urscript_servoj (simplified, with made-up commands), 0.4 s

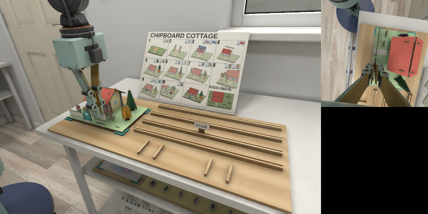R joints 60 33 131 0 16 -150, 312 -489 72, 0 0 -100, 100 0 0, 2. Torso joints 18. Base. Camera -94 -961 382, 77 43 -47, 46 -89 -6
servoj([1.0476, 0.5703, 2.2847, -0.0016, 0.2877, -2.6162])
rq_move(252)
set_torso([0.018])
set_base([0.000, 0.000, 0.0000])

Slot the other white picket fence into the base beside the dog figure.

servoj([1.0496, 0.5764, 2.2817, 0.0079, 0.2870, -2.6264])
rq_move(255)
set_base([0.000, 0.000, 0.0001])
